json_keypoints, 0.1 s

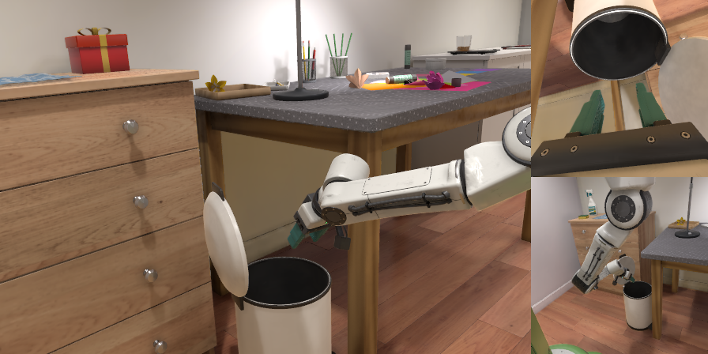R 548 474 491, 58 27 -77, -42 91 0, 49. Camera -389 649 919, 95 -10 -28, -12 -99 -5
{"arm": {"points": [478.4, 441.0, 583.0, 562.7, 442.5, 491.0, 533.8, 504.6, 491.0]}}

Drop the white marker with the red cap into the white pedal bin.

{"done": true}
